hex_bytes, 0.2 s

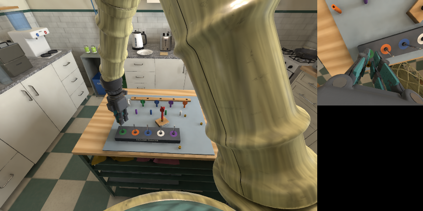R -194 504 470, 1 100 -1, 81 -1 -59, 13. Base. Head -23 41. Camera 635, 0 66 75, 100 0 0

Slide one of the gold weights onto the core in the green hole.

7FD7F6833800800800FFF800800800800800
